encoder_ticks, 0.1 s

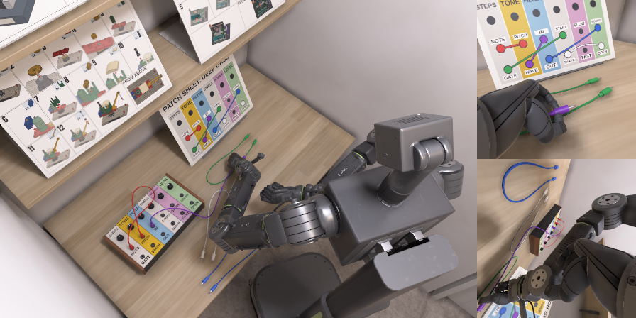R joints 54 12 -115 113 -35 -53 18, 336 163 960, 88 32 -36, -33 94 3, 12, tips 14 22 90, 14 57 92, 6 37 62, -9 33 56, -18 33 50. L joints 19 33 -50 86 -4 -45 106, 545 174 815, 30 -42 -86, -82 -58 0, 2, tips 15 -27 90, 16 -45 93, 5 -38 52, -8 -36 47, -18 -35 43. Torso joints 842. Base. Camera -187 516 2187, 46 -21 -86, -32 -95 6
2661,2188,739,3329,1645,1443,2248,12,14,22,90,14,57,92,6,37,62,-9,33,56,-18,33,50,2269,2423,1477,3024,1999,1541,3256,2,15,-27,90,16,-45,93,5,-38,52,-8,-36,47,-18,-35,43,842,0,0,2048

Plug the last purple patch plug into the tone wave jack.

2660,2188,739,3328,1645,1443,2248,12,14,22,90,14,57,91,6,37,62,-9,33,56,-18,33,49,2284,2473,1482,3121,2063,1478,3216,0,16,-37,86,19,-32,84,5,-38,53,-8,-36,47,-18,-35,43,842,0,0,2048
